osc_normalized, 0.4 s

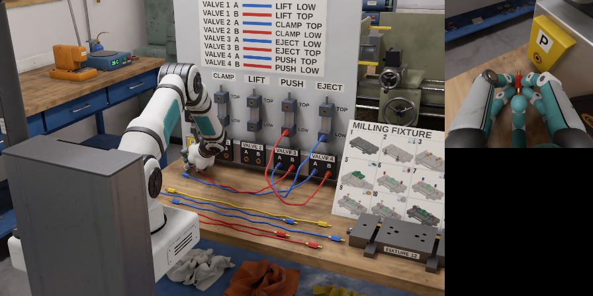R 774 296 15, 39 65 -65, 24 -75 -62, 24, tips 0 -25 147, 19 -6 145, 8 11 146, 12 -17 93, -13 -5 147. Base. Camera -719 -664 799, 81 45 -38, 47 -88 -3

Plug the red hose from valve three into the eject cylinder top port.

[-0.001, 0.002, -0.001, 0.000, 0.000, 0.000, 0.92, 0.000, 0.000, 0.000, 0.022, -0.005, 0.013, -0.066, -0.088, -0.061, 0.000, 0.000, 0.000, 0.097, 0.032, -0.062, 0.000, 0.000, 0.000]
